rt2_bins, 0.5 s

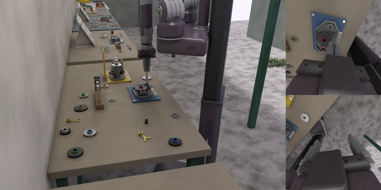R 240 -434 311, 0 0 -100, 0 -100 0, 94. L 245 -26 140, -1 1 -100, -85 -53 0, 9. Base. Camera -217 1331 648, 31 -85 -43, -94 -33 -1

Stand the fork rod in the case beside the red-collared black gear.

0 128 128 128 128 128 128 0 127 127 123 128 128 128 255 128 128 128
